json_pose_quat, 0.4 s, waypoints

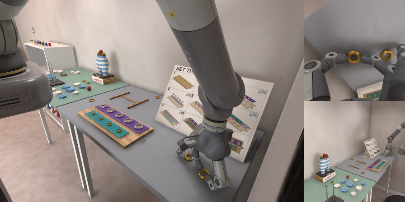R 469 -382 24, 0 0 -100, 39 92 0, 28, tips 0 -28 158, 30 112 167, 0 24 160, -30 114 166. Camera 108 -553 435, 59 70 -41, 77 -64 1
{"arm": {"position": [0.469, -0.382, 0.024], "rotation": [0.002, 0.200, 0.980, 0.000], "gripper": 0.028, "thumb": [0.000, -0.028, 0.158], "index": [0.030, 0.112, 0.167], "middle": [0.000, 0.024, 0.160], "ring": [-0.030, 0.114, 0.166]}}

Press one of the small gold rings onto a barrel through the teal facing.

{"arm": {"position": [0.455, -0.320, 0.053], "rotation": [0.000, 0.089, 0.996, -0.001], "gripper": 0.013, "thumb": [0.000, -0.027, 0.158], "index": [0.030, 0.107, 0.170], "middle": [0.000, 0.021, 0.159], "ring": [-0.030, 0.115, 0.166]}}
